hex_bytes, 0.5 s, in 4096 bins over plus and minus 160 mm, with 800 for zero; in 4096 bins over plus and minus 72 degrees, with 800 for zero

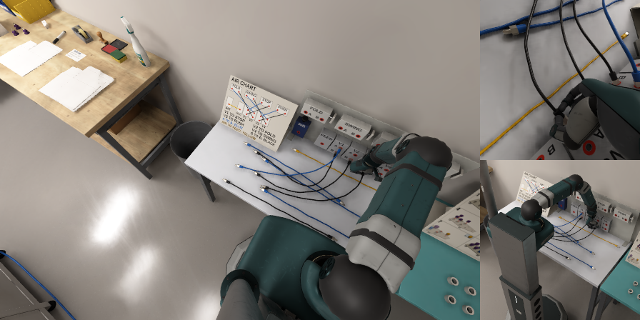R 616 945 390, 67 74 -9, -66 64 39, 3, tips 16 34 106, 18 58 107, 6 45 62. Base. Camera 1846, 0 90 44, 100 0 0

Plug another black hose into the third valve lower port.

7778038297FB810806FFF7F57EF80E800800800800800800800800800
